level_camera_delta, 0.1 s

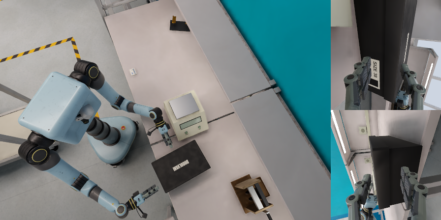R -64 1201 -115, 84 22 50, -19 98 -11, 57. L 22 1195 145, 40 42 -81, 18 -91 -38, 57. Camera 2103, -1 95 31, 100 1 0

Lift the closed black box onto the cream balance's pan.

R500500500500500500500 L506506485496497497500
